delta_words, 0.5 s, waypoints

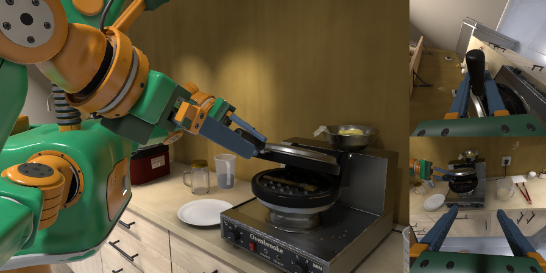R 8 77 356, 57 50 65, 67 18 -72, 80. L 107 164 655, 68 46 -56, -57 82 -2, 24. Camera 495, -1 21 98, 100 5 0

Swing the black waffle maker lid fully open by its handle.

R right 1 down 1 near 1 L right 24 up 78 away 24 tipnear 20 ccw 11 tipleft 2 close 24
